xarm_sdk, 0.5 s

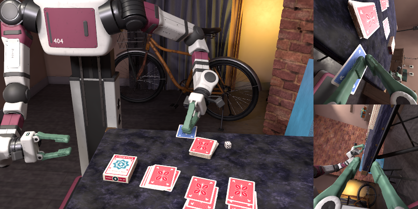R 386 48 8, -18 98 0, 0 0 -100, 26. L 265 416 17, 77 -33 -54, 49 -22 84, 0. Camera 1129 397 481, -91 -9 -40, -9 100 0
right.set_servo_cartesian([386.1, 47.8, 8.0, -89.9, 0.0, 10.2])
right.set_gripper_position(222)
left.set_servo_cartesian([265.2, 416.4, 17.1, 122.7, -0.2, 66.5])
left.set_gripper_position(0)

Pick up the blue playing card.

right.set_servo_cartesian([387.0, 47.5, 7.4, -89.9, 0.1, 10.1])
left.set_servo_cartesian([291.1, 373.6, 15.0, 122.7, 0.2, 64.0])
left.set_gripper_position(42)
